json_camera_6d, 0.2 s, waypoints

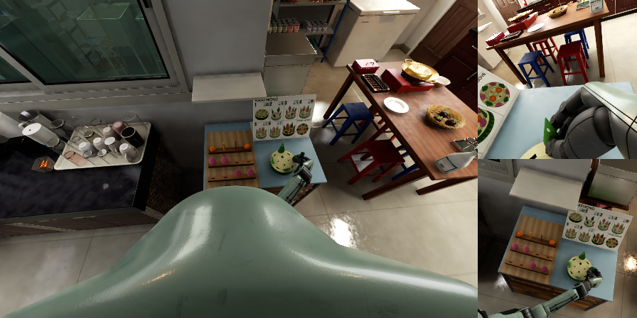R 373 -3 1021, -26 -34 91, 95 7 30, 5, tips 20 43 149, 31 67 150, 8 68 150, -14 51 68. Camera 952, 0 -50 -86
{"arm": {"position": [0.373, -0.003, 1.021], "rotation": [0.166, -0.939, -0.301, 0.952, 0.073, 0.296], "gripper": 0.005, "thumb": [0.020, 0.043, 0.149], "index": [0.031, 0.067, 0.150], "middle": [0.008, 0.068, 0.150], "ring": [-0.014, 0.051, 0.068]}}

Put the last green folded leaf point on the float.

{"arm": {"position": [0.373, -0.003, 1.022], "rotation": [0.166, -0.939, -0.301, 0.952, 0.074, 0.296], "gripper": 0.000, "thumb": [0.020, 0.046, 0.148], "index": [0.031, 0.065, 0.149], "middle": [0.008, 0.066, 0.149], "ring": [-0.014, 0.051, 0.068]}}
